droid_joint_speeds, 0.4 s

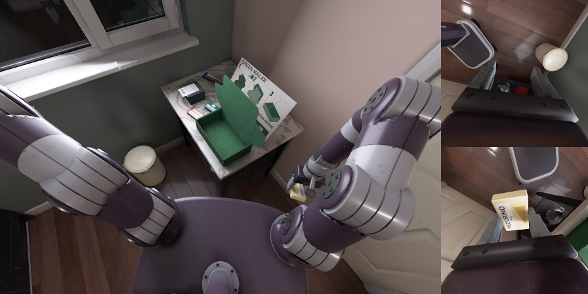R joints 24 18 36 121 -1 14 -16, 263 -276 936, -14 6 -99, 13 99 4, 55. L joints 66 22 25 118 -12 13 -97, 172 476 956, -4 4 -100, 67 74 0, 75. Torso joints 782. Base. Camera 6 12 1642, 51 6 -86, 12 -99 0

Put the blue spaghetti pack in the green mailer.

[0.01, 0.00, 0.00, 0.00, 0.00, 0.00, -0.01, 0.53, 0.00, 0.00, 0.00, 0.01, 0.00, 0.00, 0.00, 0.20, 0.000, -0.027, 0.113, -0.202]
